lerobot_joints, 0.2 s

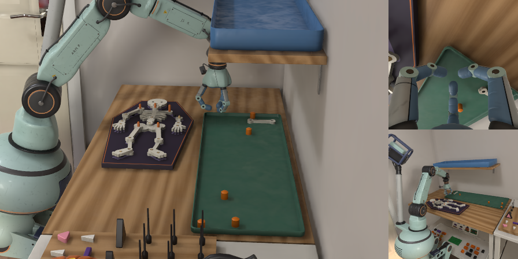R joints -13 19 84 -3 64 10, 530 116 37, -1 1 -100, 100 7 -1, 24, tips 0 -21 132, 16 9 131, -17 10 131. Torso joints 28. Base. Camera 561 -1755 745, -5 92 -38, 100 6 1
{"j1.pos": -13.1, "j2.pos": 19.2, "j3.pos": 84.2, "j4.pos": -3.0, "j5.pos": 63.7, "j6.pos": 10.2, "grip.pos": 17, "thumb_x.pos": 0.0, "thumb_y.pos": -21.1, "thumb_z.pos": 132.1, "index_x.pos": 16.2, "index_y.pos": 9.4, "index_z.pos": 131.3, "middle_x.pos": -17.2, "middle_y.pos": 10.2, "middle_z.pos": 131.5, "t1.pos": 28.1, "forward.pos": 0.0, "left.pos": 0.0, "turn_left.pos": 0.0}

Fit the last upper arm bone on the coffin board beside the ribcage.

{"j1.pos": -11.3, "j2.pos": 26.0, "j3.pos": 72.0, "j4.pos": -2.6, "j5.pos": 68.0, "j6.pos": -0.5, "grip.pos": 19, "thumb_x.pos": 0.0, "thumb_y.pos": -21.5, "thumb_z.pos": 132.4, "index_x.pos": 18.5, "index_y.pos": 10.5, "index_z.pos": 132.8, "middle_x.pos": -17.9, "middle_y.pos": 10.5, "middle_z.pos": 132.0, "t1.pos": 28.1, "forward.pos": 0.0, "left.pos": 0.0, "turn_left.pos": 0.0}
